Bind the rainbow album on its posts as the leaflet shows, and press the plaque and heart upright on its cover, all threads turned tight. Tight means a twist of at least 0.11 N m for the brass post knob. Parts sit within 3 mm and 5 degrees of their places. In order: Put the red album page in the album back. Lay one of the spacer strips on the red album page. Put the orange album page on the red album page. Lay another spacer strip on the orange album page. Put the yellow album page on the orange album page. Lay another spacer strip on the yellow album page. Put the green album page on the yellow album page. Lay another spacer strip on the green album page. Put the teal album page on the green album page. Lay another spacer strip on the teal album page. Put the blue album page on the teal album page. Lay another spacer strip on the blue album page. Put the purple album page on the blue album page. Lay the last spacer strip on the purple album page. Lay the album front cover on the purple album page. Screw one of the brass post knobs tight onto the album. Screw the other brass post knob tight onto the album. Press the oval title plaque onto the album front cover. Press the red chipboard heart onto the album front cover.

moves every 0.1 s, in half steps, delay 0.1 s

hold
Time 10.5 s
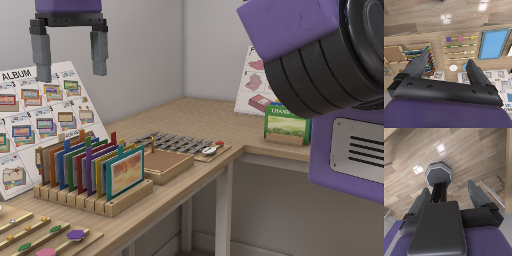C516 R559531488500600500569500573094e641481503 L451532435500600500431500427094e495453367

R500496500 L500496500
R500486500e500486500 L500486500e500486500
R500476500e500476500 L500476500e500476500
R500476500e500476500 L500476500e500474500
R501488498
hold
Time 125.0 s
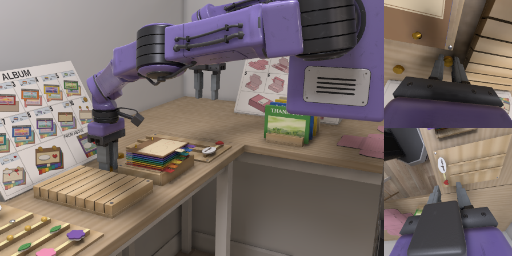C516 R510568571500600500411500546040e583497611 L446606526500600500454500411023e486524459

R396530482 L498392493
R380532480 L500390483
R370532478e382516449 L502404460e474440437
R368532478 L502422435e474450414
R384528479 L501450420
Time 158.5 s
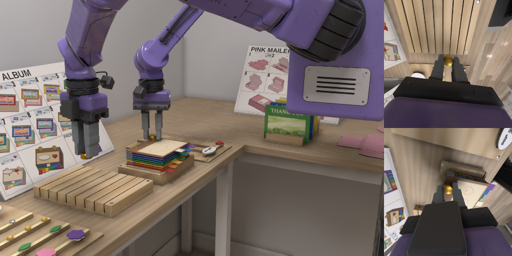C516 R473591547500600500599500489024e532479564 L444580477500600501582500442023e481486412

hold
hold
R500500500500450500510
R500500500500402500500e507522539
R500500500500366500500
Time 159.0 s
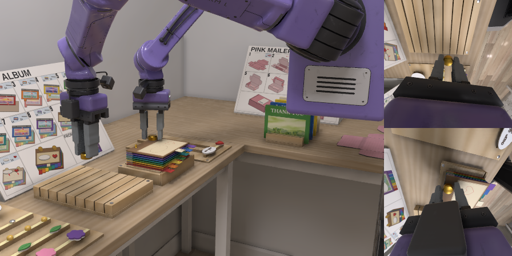C516 R473591547500600500600500500034e532479564 L444580477500600501582500442023e481486412

R501500503500356500500
R500500500500356500500e511536551
R500500500500356500500
R500500500500356500500
R500500500500356500500e512536538
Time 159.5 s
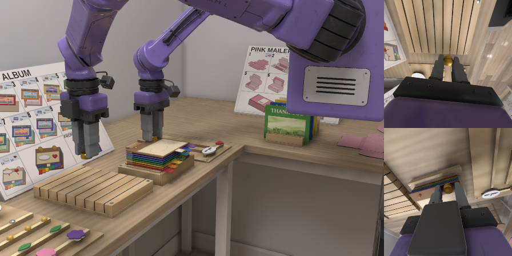C516 R473591547500600500547500588034e535486574 L444580477500600501582500442023e481486412

R500500500500356500500
R500500500500356500500e511540534
R500500500500356500500
R500500500500356500500e509542527
R500500500500356500500
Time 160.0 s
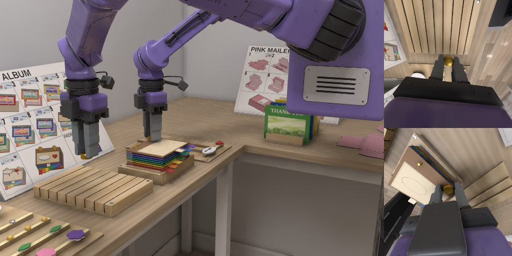C516 R473591547500600500442500582034e537494582 L444580477500600500582500442023e481486412

R502500501500356500500
R502500501500356500500e510532519
R500500500500354500500
R500502500500356500500e511536517
R500500500500356500500
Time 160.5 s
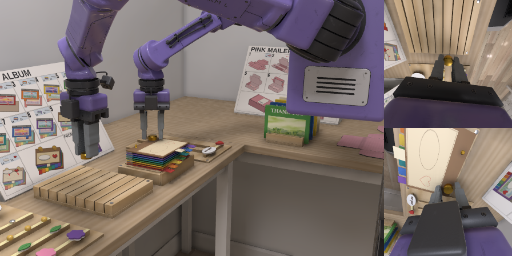C516 R473591547500600500401500486034e539502586 L444580477500600500582500442023e481486412

R500500500500356500500e507534511
R500500500500356500500
R500500500500356500500e509532510 Le500498500
R500500500499356502500
R500500500499356502500e511530510
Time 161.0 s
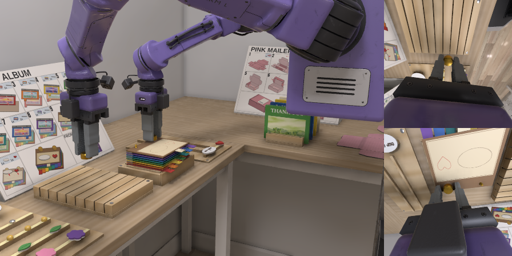C516 R473591547500600500468500405034e540509589 L444580477500600501582500442023e481486412

R500500500500364500500
R502500501500404500500
R500500500500450500500
hold
hold
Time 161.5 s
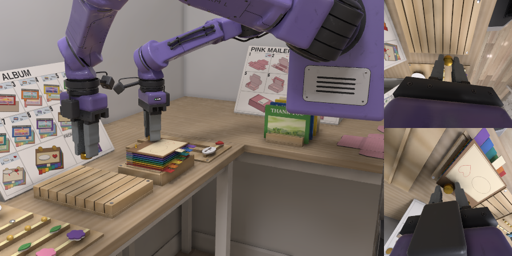C516 R473591547500600500541500409034e542513590 L444580477500600500582500442023e481486412

hold
R500500500500550500485e500494500
R502500501500598500500
R502500501500634500500e495478496
R502500501500642500500
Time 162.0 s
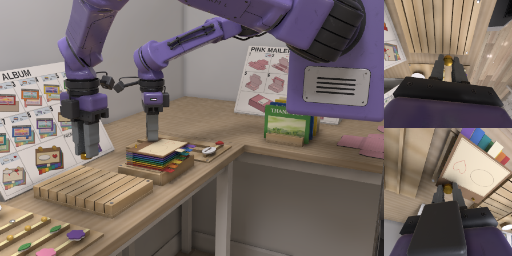C516 R473592547500600500508500400024e541512590 L444580477500600500582500442023e481486412

R500500500500644500500e496474494
R500500500500646500500
R500500500500646500500e495472492
R500500500500646500500
R500500500500644500500e493472489
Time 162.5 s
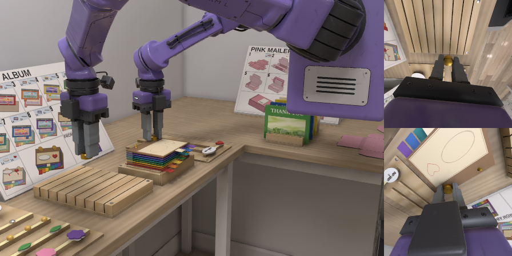C516 R473592547500600500415500448024e540506588 L444580477500600500582500442023e481486412

R500500500500644500500
R500500500500644500500e494470487
R500500500500644500500
R500500500500644500500e492468482
R500500500500646500500
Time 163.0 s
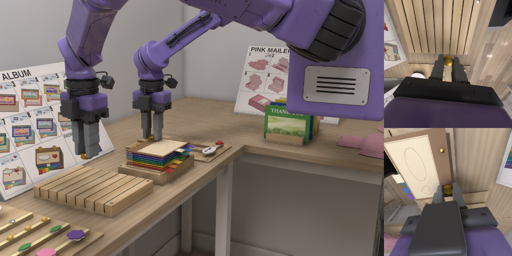C516 R473592547500600500414500552024e538499585 L445580477500600500582500442023e481486412

R500500500500646500500e491468478
R500500500500644500500
R500500500500644500500
R500500500500644500500e491462467
R500500500500644500500
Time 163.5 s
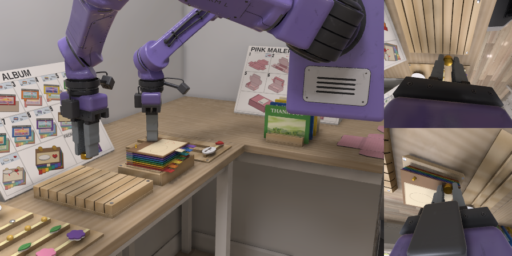C516 R473592547500600500507500600024e536491579 L445580477500600500582500442023e481486412

R500500500500644500500e490466462
R500500500500644500500
R500500500500644500500e490468456
R500500500500644500500
R500500500502638501500e491472454
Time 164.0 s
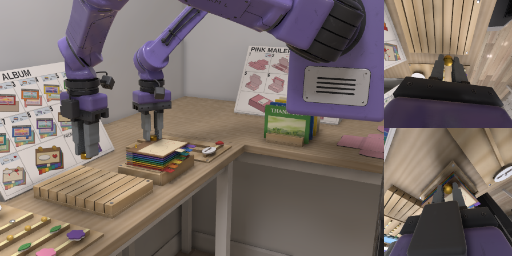C516 R473592547500600500592500539024e534483570 L444580477500600500582500442023e481486412

R499500502502596501500
R499500502502550501500
R499500502500514500500
hold
hold
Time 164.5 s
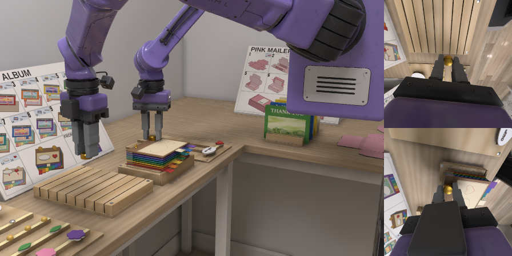C516 R473592547500600500599500486024e532480564 L444580477500600500582500442023e481486412

R500500500500450500510
R500500500500402500509
R500500500500366500500e510528548
R502500501500358500500
R502500501500356500500
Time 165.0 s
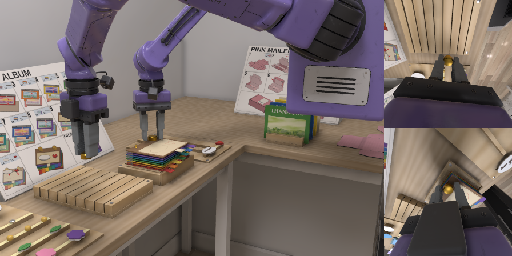C516 R473592547500600500591500541033e533482569 L444580477500600501582500442023e481486412

R502500501500356500500e512536545
R500498500500356500500
R500500500500356500500e511542540
R500500500500356500500
R500500500500356500500e510542531
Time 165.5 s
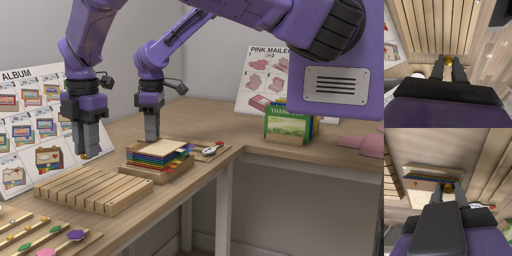C516 R473592547500600500504500600033e536490578 L444580477500600501582500442023e481486412

R500500500500356500500
R500500500500356500500
R499500502500356500500e511536523
R500500500500356500500
R501500503500356500500e511538521
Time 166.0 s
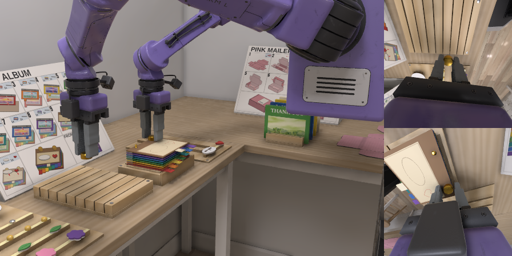C516 R473592547500600500413500549033e538498584 L444580477500600501582500442023e481486412

R500500500500356500500
R500500500500356500500
R501500498500356500500e507532511
R500500500499356502500
R500500500499356502500e510532514
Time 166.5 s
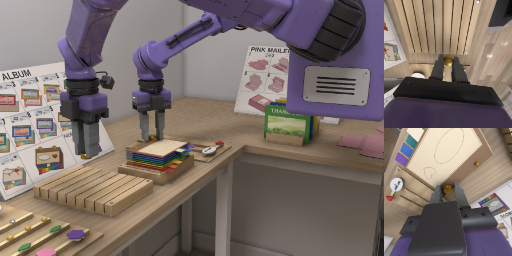C516 R473592547501600500416501445033e539505587 L444580477500600501582500442023e481486412

R500498500499354502500
R502500501500354500500e506528506
R500498500500356500500
R500500500500364500500e505532504
R500500500500404500500
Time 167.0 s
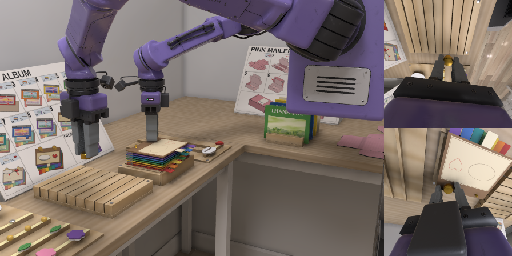C516 R473591547500600500511500401033e541511589 L444580477500600500582500442023e481486412

hold
hold
hold
hold
R500500500500546500486
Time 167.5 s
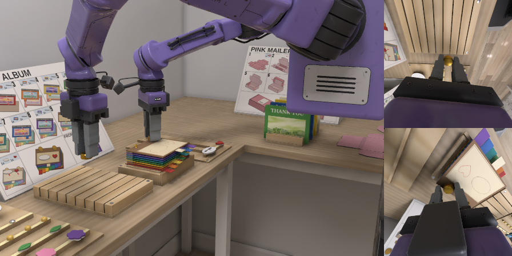C516 R473591547500600500541500409033e542514590 L444580477500600500582500442023e481486412

R500500500500594500500e493482495
R500500500502628501500
R500500500500638500500e495474496
R500500500500638500500
R500500500500640500500e496474494
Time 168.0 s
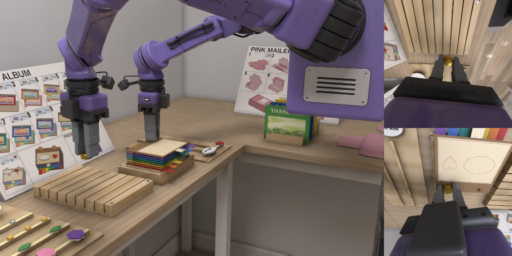C516 R473592547500600500468500405024e541510589 L445580477500600501582500442023e481486412

R500500500502638501500
R500500500500638500500e493476491
R500500500500638500500
R500500500500640500500e493474489
R500500500500640500500
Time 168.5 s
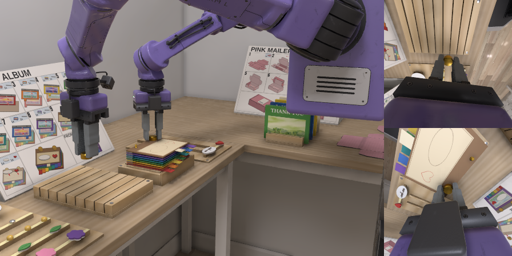C516 R473592547500600500402500481024e539504587 L444580477500600500582500442023e481486412

R500500500500640500500e494472487
R500500500500638500500
R502500501500638500500
R502500501500638500500e489466477
R502500501500638500500
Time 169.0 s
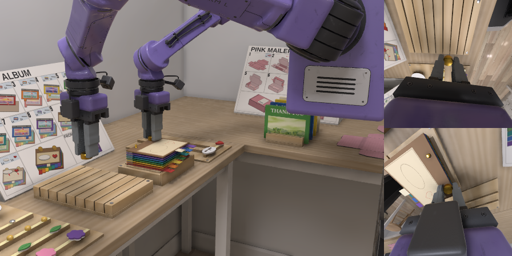C516 R473592547500600500435500576024e538497584 L444580477500600500582500442023e481486412

R502500501500638500500e490470475
R502500501500640500500
R502500501500640500500e488468468
R500500500500638500500
R500500500500638500500e490468464
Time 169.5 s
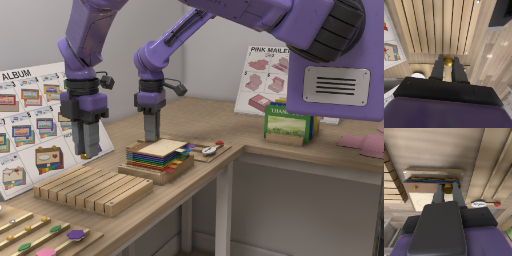C516 R473592547500600500535500594024e535489578 L444580477500600500582500442023e481486412

R500500500500636500500
R500500500500624500500
R500500500500606500500e493476466
R500500500500582500500
R500500500500562500500
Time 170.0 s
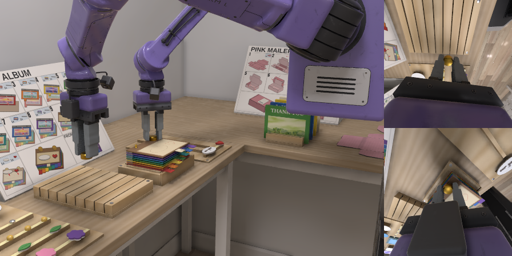C516 R473592547500600500596500529025e533483569 L444580477500600500582500442023e481486412

R499498502500538500500
hold
hold
hold
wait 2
R500498500
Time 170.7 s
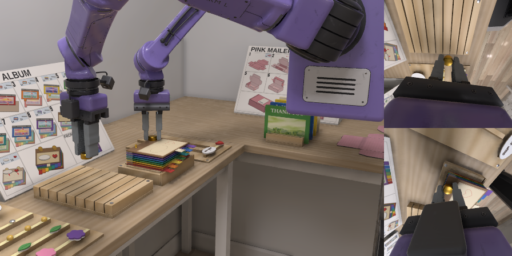C516 R473592547500600500600500507024e533481567 L444580477500600500582500442023e481486412

hold
hold
R500498500500500500510
R500498500500500500509
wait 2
R500500500500474500500
R500500500500426500500e506518530
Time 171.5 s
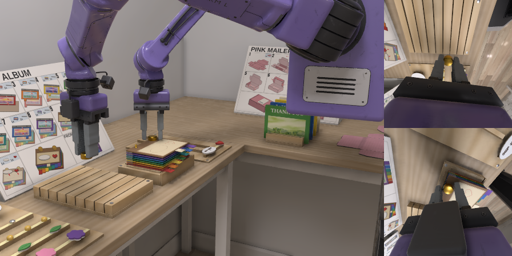C516 R473592547500600500600500507033e533481567 L444580477500600500582500442023e481486412

R502500501500384500500
R502500501500362500500
R500500500500356500500e512536545
R500500500500354500500
R500500500500354500500e512542543
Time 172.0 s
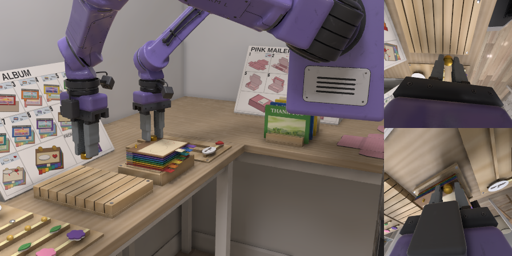C516 R473592547500600500565500576033e534486574 L444580477500600500582500442023e481486412

R500500500500354500500
R500500500500380500500
R500500500500428500500
hold
hold
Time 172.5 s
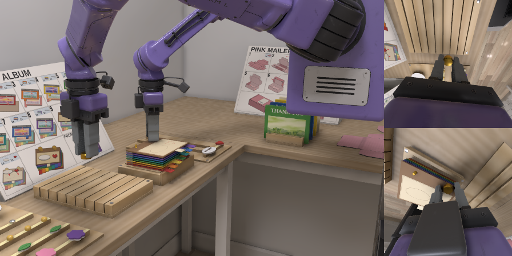C516 R473592547500600500475500597033e536493581 L444580477500600500582500442023e481486412

hold
R500500500500500500500
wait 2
R502500501500550500486e498494495
R503500499500600500500
R502500501500636500500
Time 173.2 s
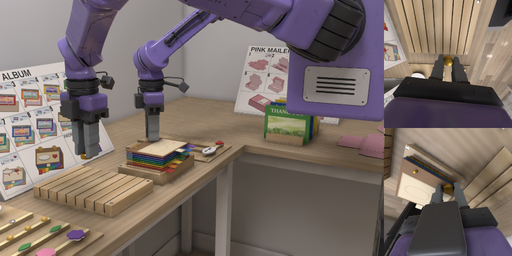C516 R473592547500600500478500598024e536493581 L444580477500600500582500442023e481486412

R500500500500644500500e490462464
R500500500500646500500
R499500502500644500500e490468462
R499500502500632500500
R499500502500612500500
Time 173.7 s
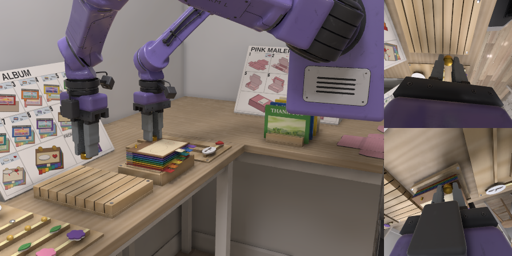C516 R473592547500600500574500567024e534485573 L444580477500600500582500442023e481486412

R499498502502588501500e494480470
R500498500500564500500
R500498500500538500500
R500498500500518500500
hold
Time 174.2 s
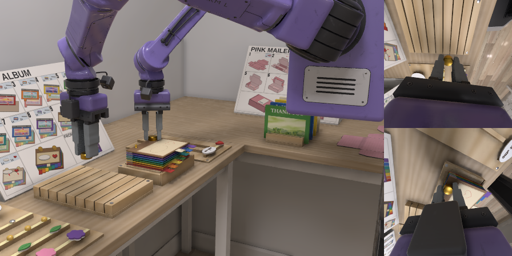C516 R473592547500600500600500509024e533481568 L444580477500600500582500442023e481486412

hold
hold
R500500500500500500510
R500500500500500500509
hold
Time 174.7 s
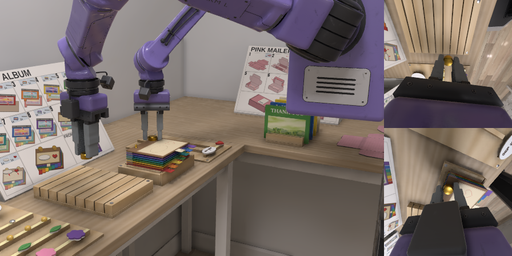C516 R473592547500600500600500507034e533481567 L444580477500600500582500442023e481486412

hold
R501500498500486500500
R501500498500440500500
R501500498500394500500e508524537
R502500501500366500500
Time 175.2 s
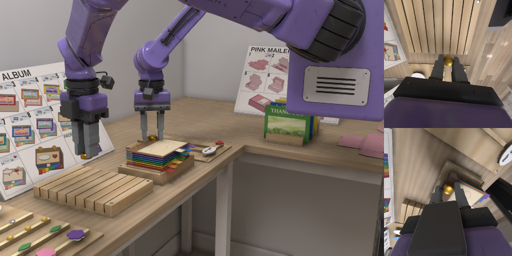C516 R473592547500600500597500526033e533482568 L444580477500600501582500442023e481486412

R501498503500356500500e512536549
R499500502500354500500
R500500500500354500500e511540540
R500500500500354500500
R500500500500370500500e510538531
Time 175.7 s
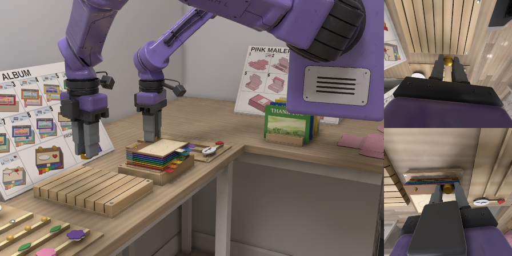C516 R473592547500600500521500598033e535489578 L444580477500600500582500442023e481486412

R500500500500414500500
R500500500500460500500
hold
hold
hold
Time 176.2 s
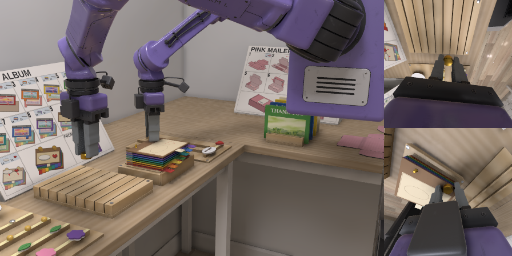C516 R473592547500600500472500596033e537494582 L444580477500600500582500442023e481486412

hold
hold
hold
R502502501
hold
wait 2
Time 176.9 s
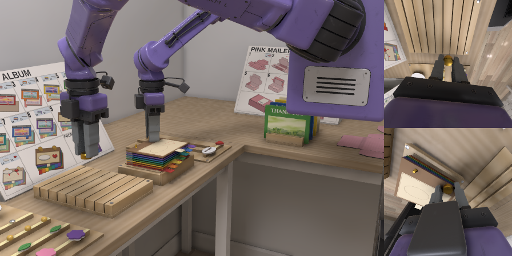C516 R473592547500600500473500596033e537494582 L444580477500600500582500442023e481486412

R500500500500548500486
R500498500500598500500e493472478
R498498499500636500500
R498498499500646500500e491464467
R500498500500646500500
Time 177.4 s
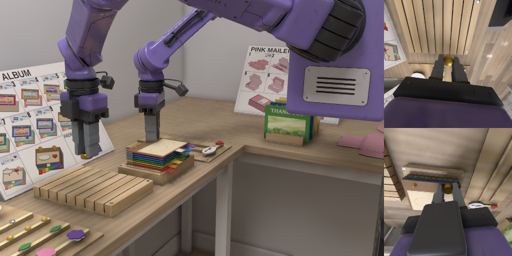C516 R473592547500600500529500596024e536490579 L444580477500600500582500442023e481486412

R500498500500644500500e490466462
R499498502500630500500
R499498502500612500500
R500498500502588501500
R500498500502566501500e496486477
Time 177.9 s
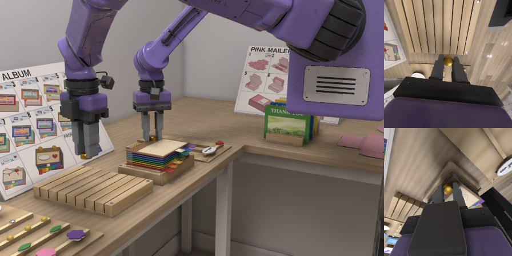C516 R473592547500600500596500530025e533483570 L444580477500600500582500442023e481486412

R500498500500538500500
hold
hold
hold
hold
R500498500500500500510
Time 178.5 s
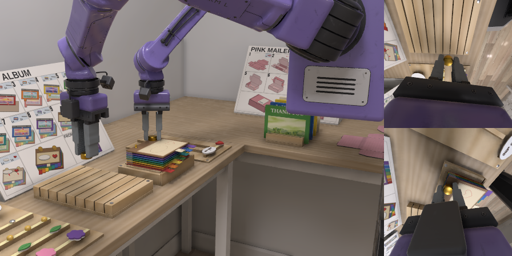C516 R473592547500600500600500507024e533482568 L444580477500600500582500442023e481486412

R500498500500500500509
hold
hold
R503502499500486500500
R503502499500442500500
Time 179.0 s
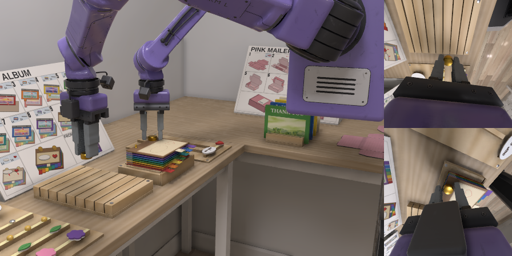C516 R473592547500600500600500508033e533482568 L444580477500600500582500442023e481486412

R503500499500396500500
R499500502500366500500e512532545
R500500500500356500500
R499500502500354500500e512540545
R500500500500354500500
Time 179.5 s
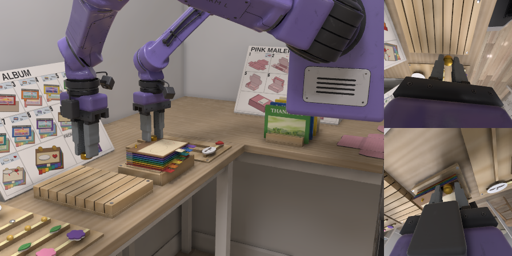C516 R473592547500600500562500579033e534486574 L444580477500600500582500442023e481486412

R500500500499354502500e512540538
R500500500500368500500
R500500500500414500500
R500500500500460500500
hold
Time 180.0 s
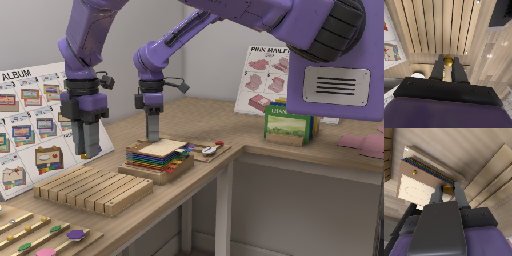C516 R473592547500600500474500597033e537494581 L444580477500600500582500442023e481486412

hold
R500500500500500500500
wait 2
R501500498500550500486e498490493
R503500499500600500500
R502498501500636500500e491466473
